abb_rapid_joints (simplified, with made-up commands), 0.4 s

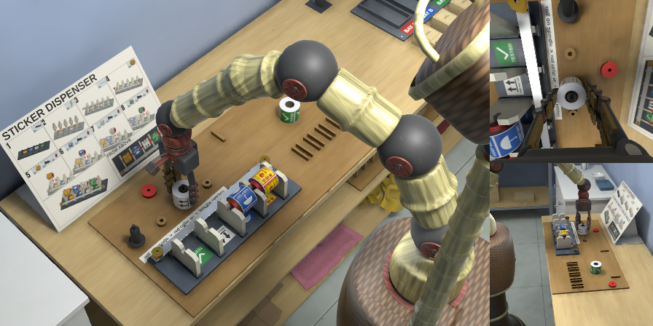R joints -9 29 27 83 0 41 105, 649 102 67, 0 0 -100, 99 -11 0, 56. Torso joints 249. Base. Camera -102 821 1492, 38 -49 -79, -80 -60 -1
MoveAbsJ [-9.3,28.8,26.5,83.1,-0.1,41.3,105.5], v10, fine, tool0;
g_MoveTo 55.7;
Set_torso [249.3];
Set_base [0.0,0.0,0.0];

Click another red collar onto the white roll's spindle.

MoveAbsJ [-9.3,28.8,26.5,83.1,0.0,41.2,105.5], v10, fine, tool0;
g_MoveTo 69.8;
